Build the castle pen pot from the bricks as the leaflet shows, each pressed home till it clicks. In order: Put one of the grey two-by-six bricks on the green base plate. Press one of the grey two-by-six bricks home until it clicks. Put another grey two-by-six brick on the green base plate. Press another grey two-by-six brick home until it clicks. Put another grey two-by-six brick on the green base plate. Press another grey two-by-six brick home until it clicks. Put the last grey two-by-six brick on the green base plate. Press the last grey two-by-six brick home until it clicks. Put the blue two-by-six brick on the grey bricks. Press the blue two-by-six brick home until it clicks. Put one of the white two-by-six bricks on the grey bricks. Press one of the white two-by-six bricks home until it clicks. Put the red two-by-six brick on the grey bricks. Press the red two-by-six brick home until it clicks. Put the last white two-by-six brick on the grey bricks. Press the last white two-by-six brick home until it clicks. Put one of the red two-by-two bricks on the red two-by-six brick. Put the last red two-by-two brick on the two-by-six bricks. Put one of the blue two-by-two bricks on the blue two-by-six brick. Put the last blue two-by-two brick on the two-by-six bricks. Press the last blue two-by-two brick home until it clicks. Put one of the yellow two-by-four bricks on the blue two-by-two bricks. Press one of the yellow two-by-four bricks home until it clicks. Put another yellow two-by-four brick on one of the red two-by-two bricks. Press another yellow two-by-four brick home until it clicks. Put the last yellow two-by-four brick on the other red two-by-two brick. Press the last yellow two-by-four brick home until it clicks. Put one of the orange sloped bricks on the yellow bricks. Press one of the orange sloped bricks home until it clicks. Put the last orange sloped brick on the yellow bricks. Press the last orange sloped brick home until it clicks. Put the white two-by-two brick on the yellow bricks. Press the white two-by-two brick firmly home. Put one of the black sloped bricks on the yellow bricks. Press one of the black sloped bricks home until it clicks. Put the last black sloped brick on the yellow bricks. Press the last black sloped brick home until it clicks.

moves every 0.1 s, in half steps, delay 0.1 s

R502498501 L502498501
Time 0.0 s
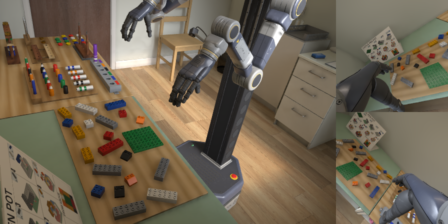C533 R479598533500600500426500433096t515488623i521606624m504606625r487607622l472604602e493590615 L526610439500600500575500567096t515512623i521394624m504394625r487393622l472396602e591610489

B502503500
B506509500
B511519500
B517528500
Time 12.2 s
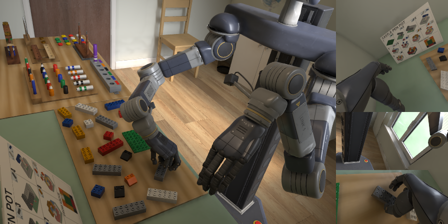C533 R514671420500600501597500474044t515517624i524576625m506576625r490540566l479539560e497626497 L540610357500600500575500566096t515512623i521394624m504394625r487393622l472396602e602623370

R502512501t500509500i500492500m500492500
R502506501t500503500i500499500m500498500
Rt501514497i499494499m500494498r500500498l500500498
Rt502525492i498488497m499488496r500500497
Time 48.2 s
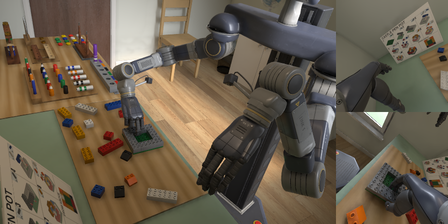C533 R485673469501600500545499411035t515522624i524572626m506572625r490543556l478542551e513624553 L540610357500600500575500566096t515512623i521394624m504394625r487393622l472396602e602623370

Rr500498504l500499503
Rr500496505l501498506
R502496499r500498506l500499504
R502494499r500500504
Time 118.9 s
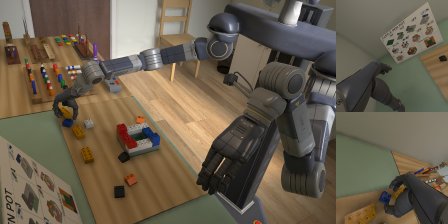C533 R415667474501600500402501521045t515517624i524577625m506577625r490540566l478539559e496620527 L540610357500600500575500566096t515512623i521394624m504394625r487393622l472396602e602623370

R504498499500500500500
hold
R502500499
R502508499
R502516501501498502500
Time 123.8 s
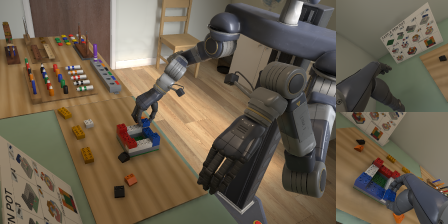C533 R495663470499600499411499454025t514528624i524568625m505568624r490543556l478542551e528633559 L541609357500600500575500566096t515512623i521394624m504394625r487393622l472396602e602623371

R500522500
R500522500
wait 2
R500516500t503525492i499489497m500489497
R500512500t501509498i500496499m500496499
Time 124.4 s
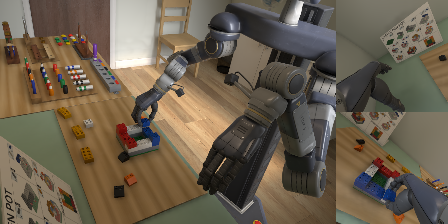C533 R495663470499600499411499454025t514527624i523567624m505568624r490543556l478542551e528633558 L541610357500600500575500566096t515512623i521394624m504394625r487393622l472396602e602623371

R500508500t500499500i500501500m500501500
R502502501t500498500i500502500m500502500
R502498501t500498500i500503500m500503500
R502492501t500498500i500503500m500503500
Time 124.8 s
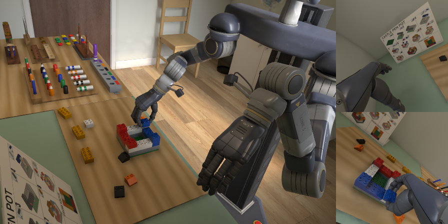C533 R494663470500600500411500454030t514524624i524569625m505569624r490543556l478542551e527633558 L540610357501600500575500566096t515512623i521394624m504394625r487393622l472396602e602623370

R502474501
R505460503t501497500r500499502l500499501e475484493
R518470512506496490500m501500501r500498506l501498505
R530488518510494483500i500501500m501501501r500499504l500499503
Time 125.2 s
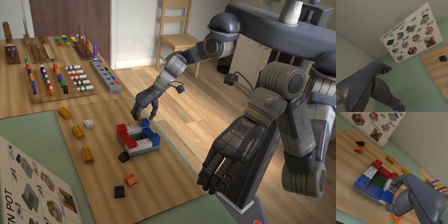C533 R495658471501600500411501454035t514522624i524572625m505572624r490542557l478541552e524630558 L540609357500600500575500566096t515512623i521394624m504394625r487393622l472396602e602623370

R523500514507496488500i500501501r500497504l501498503
R510506506r500498504l501499504
R502514501
R502518499
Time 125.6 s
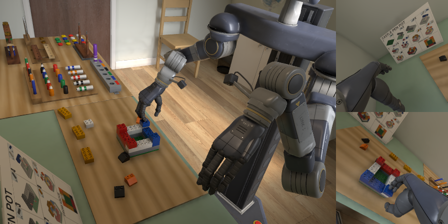C533 R499658473508600504413509452036t515521624i524572625m506572624r490539563l479539557e524630558 L540610357500600500575500566096t515512623i521394624m504394625r487393622l472396602e602623370

R502522501i500503500m500502501r500500502l500500502
R505524503m500503502r500501501l500500501
R505530505503500495500i501505501m500504503r500501501
R505534505i501506502m500505504
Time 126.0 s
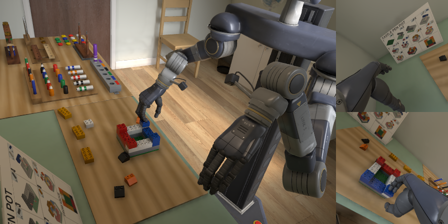C533 R499659473506600503413506452034t515521624i523569624m506570623r490540565l479539559e526631559 L541610357500600500575500566096t515512623i521394624m504394625r487393622l472396602e602623371

R501534502i501507502m500506505
R496534499i501508502m501507505
Ri501510502
Ri502512502m501511506
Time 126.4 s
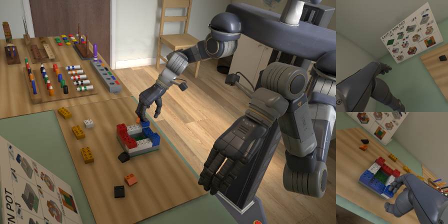C533 R499659473505600502413505452031t515520624i523566624m506567622r490540566l479539559e526631559 L541610357500600500575500566096t515512623i521394624m504394625r487393622l472396602e602623371

Ri502514502m501512506
Ri502515502m501514506
R502528501i502516503m501515507
R508506506i502518502m501516507
R512484507i502518502m501516507
R502486501m501513504
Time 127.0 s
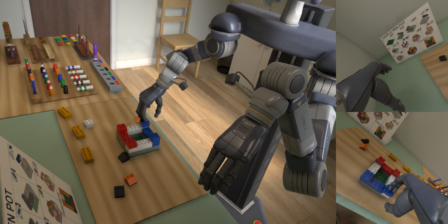C533 R500658473507600503413508452041t515520624i524578626m507575627r490540566l479539559e524630558 L541610357500600500575500566096t515512623i521394624m504394625r487393622l472396602e602623371

R495498497i500498500m500506501
R498506499i499490499m500497498
R502510499i499489499m499495498
R502518501i499493499m500494497
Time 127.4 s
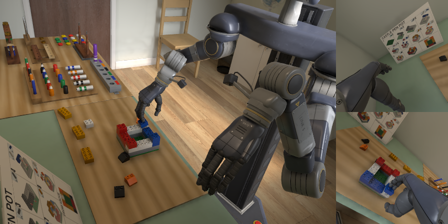C533 R499657473508600504413509452044t515520624i524578626m507581628r490540566l479539559e523630558 L540609357500600500575500566096t515512623i521394624m504394625r487393622l472396602e602623370

R502522501m500495498
R504526501
R507530504m500500501
R508534506
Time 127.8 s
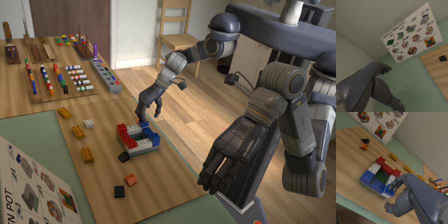C533 R499659473506600503413507452037t515520624i524571625m507573623r490540566l479539559e526631559 L541609357500600500575500566096t515512623i521394624m504394625r487393622l472396602e602623371

R508540506
R503540503i500503501m500501503
R499538502m500501504
R499502502500500500500t500498501i500507502m500504505
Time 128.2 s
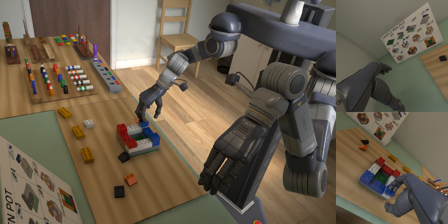C533 R499659472504600502412504452034t515520624i523569624m506571623r490540566l479539559e527632559 L541609357500600500575500566096t515512623i521394624m504394625r487393622l472396602e602623371

Ri501509502m500506505
Ri501507501m500506503
Ri501505501
Ri501505500
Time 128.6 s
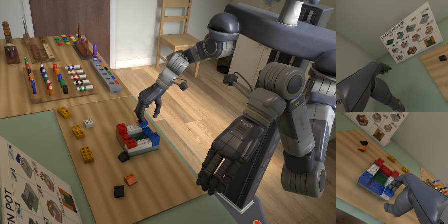C533 R498658472502600501413502452041t515518625i524575626m506575626r490540566l479539559e527632559 L540610357500600500575500566096t515512623i521394624m504394625r487393622l472396602e602623370

R505502505t500502500i501502500m500501501
R511492509
R511488509502500493500i500499500
R501498504505500488500i499497500m500498499
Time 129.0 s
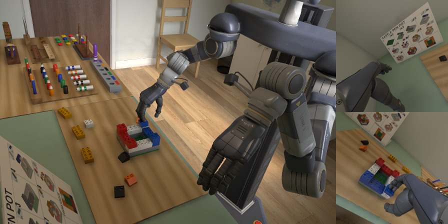C533 R500657473504600502412504452042t515520625i524577626m506576627r490540566l479539559e527631559 L540610357500600500575500566096t515512623i521394624m504394625r487393622l472396602e602623371

R496508499507500488500m500497498
R498512499i500497500
R502516501
R503524503
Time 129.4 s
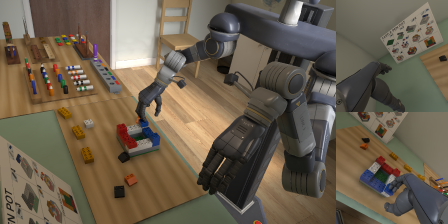C533 R499658473509599504413510452037t515520625i524573626m506571624r490540566l479539559e524631558 L540610357500600500575500566096t515512623i521394624m504394625r487393622l472396602e602623371

R505532505
R508540506i500501500m500504502
R510546506m500506503
R512552507i500503502m500507504
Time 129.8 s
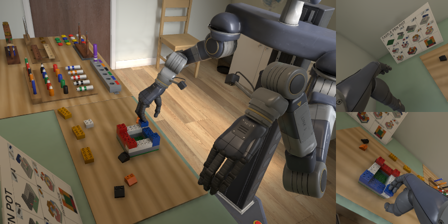C533 R499659473506600502413506452034t515520625i523571624m506569622r490540566l479539559e527632559 L541609357500600500575500566096t515512623i521394624m504394625r487393622l472396602e602623371

R510554507m500508505
R497502503500500500500i501505503m500510506
Ri501506503m501511507
hold
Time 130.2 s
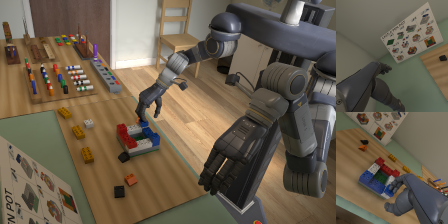C533 R498658473503600501412503452039t515520625i524574626m506575626r490540566l479539559e528633559 L541610357500600500575500566096t515512623i521394624m504394625r487393622l472396602e602623371

R505506503i500501500m500501500
Ri499500500
Rm500499500
R505500505
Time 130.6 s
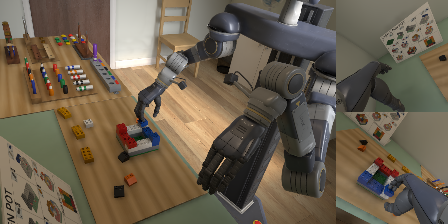C533 R498658473504600501412504452039t515520625i524574626m506576626r490540566l479539559e528633559 L541609357500600500575500566096t515512623i521394624m504394625r487393622l472396602e602623370

R513488509m500499500
R512490507503500495500i501500500
R504500499506500490500m500499499
R501510496506500492500m500499499
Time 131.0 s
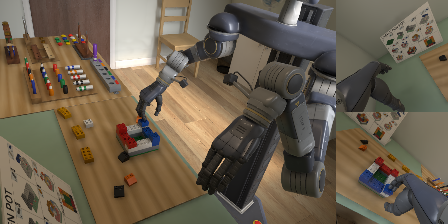C533 R500657474507600503413507452039t515520625i524574626m506574626r490540566l479539559e526632558 L540610357500600500575500566096t515512623i521394624m504394625r487393622l472396602e602623370

R501512496503500497500i500499500
R504516499
R504524501
R507532502m501502503
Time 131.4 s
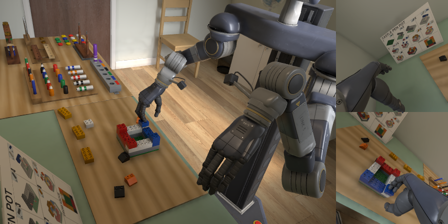C533 R499658473508600504413509452036t515520625i524572626m506571623r490540566l479539559e525632557 L541609357500600500575500566096t515512623i521394624m504394625r487393622l472396602e602623371

R509540504i500502500m501503504
R512548505i500504500m501505505
R514556506m501506507
R498502501500500500500i500506502m501506507
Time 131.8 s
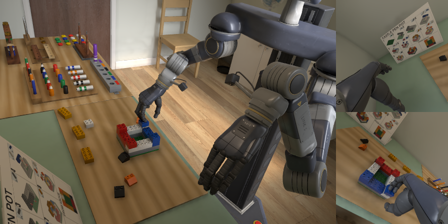C533 R499659473503600502412504452034t515520625i524569624m506569620r490540566l479539559e528633559 L541609357500600500575500566096t515512623i521394624m504394625r487393622l472396602e602623371

Ri500507503m502508509
R496510501499500498500m502508505
Ri500501500m501503501
Rm500503501
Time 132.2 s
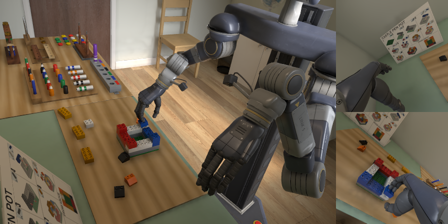C533 R498658473502600501412502452038t515520625i524574626m507573627r490540566l479539559e528633559 L540610357500600500575500566096t515512623i521394624m504394625r487393622l472396602e602623370

hold
Ri499500500m500503501
Ri500499500m500503500
hold
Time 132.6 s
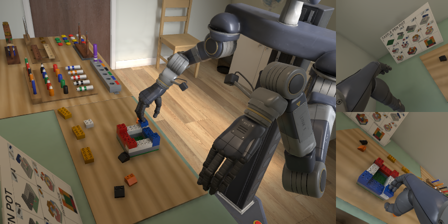C533 R498658473502600501412502452038t515520625i523574625m507573626r490540566l479539559e528633559 L541610357500600500575500566096t515512623i521394624m504394625r487393622l472396602e602623370

Rm499503500
R503498503m499502501
R504486505t500498500i500503500m499504501
R489482497502500493500t500497499i500505500m500506500
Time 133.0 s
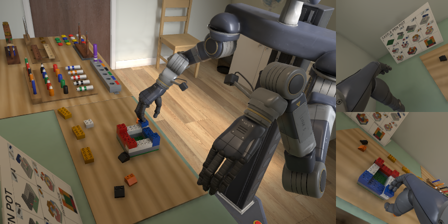C533 R498658473503600502412504452039t515520625i524573625m506575626r490540566l479539559e527633558 L540610357500600500575500566096t515512623i521394624m504394625r487393622l472396602e602623370

R470482488503500487500i500503500m500502499
R464494483504498484500t500498500m500499499
R468506484503498487500
R481506491502500491500e481490491
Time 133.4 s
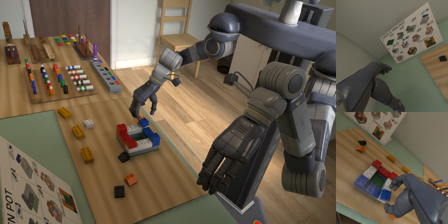C533 R492656470513599504413513452045t515517624i524577625m506578625r490540566l479539559e519631553 L540610357500600500575500566096t515512623i521394624m504394625r487393622l472396602e602623370

R493502498
hold
hold
R509500502496490509500
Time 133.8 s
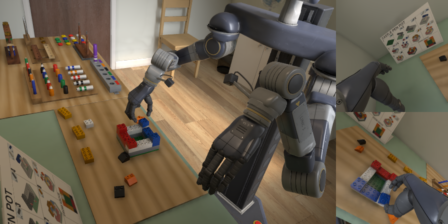C533 R490656470515599505414516452045t515517625i524577625m506577625r490540566l479539559e518630552 L540609357500600500575500566096t515512623i521394624m504394625r487393622l472396602e602623371

R514502504492480517500
R516502506491476519500
R516504504493478519500
R511514501495486512500
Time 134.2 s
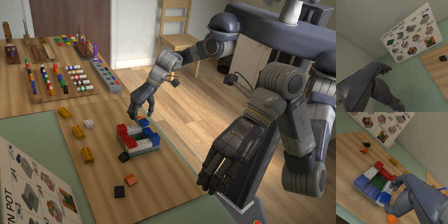C533 R492657470503600501420503440045t515517625i524577625m506577625r490540566l479539559e528632559 L540610357500600500575500566096t515512623i521394624m504394625r487393622l472396602e602623371

R504524501t500505500i500496500m500496500
R502522499t500506500i500495500m500495500
R502514499t500509500i500492500m500492500
R502508501t501503500i500498500m500498500
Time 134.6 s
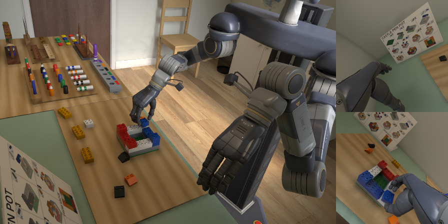C533 R493661470500600500423500436036t515521625i524572625m506573625r490540566l479539559e532634560 L540610357500600500575500566096t515512623i521394624m504394625r487393622l472396602e602623371

Rt501514497i499493499m500493498r500500498l500500499
Rt503526492i499488497m500488496r500500497l501500497
R500496500t503533487i498483495m500484494r500500497
R500486500r500500497l501501497
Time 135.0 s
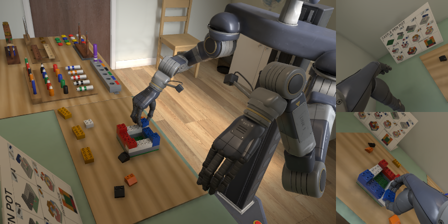C533 R493662470500600500423500436026t515527624i524568625m506569625r490540563l479539557e532634560 L540610357500600500575500566096t515512623i521394624m504394625r487393622l472396602e602623371

R502478501t503532487i498482495m499483494r500500497
R502476501r500500497l500500498
R502480501500502500500t503531488m499484494r500500497l500500498
R504484501500510500500t503529489i498484495m499485494l500500498
